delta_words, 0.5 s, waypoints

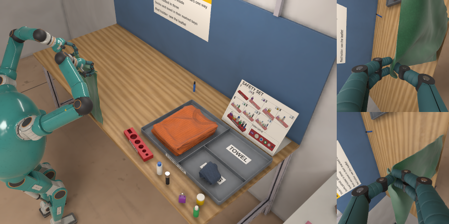R -452 1064 1513, 43 72 55, -63 67 -38, 0, tips 0 -6 143, 12 5 144, -12 8 145. L -584 1052 1681, 63 71 32, -48 68 -55, 0, tips 0 7 143, 12 -9 145, -12 -10 146. Base. Camera 1488, -1 68 74, 100 1 0

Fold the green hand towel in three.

R right 39 down 25 away 31 tipaway 0t500515492i500490495m500486493 L right 38 down 24 away 31 tipaway 0 close 1t500485492i500513494m500514494 B500500500
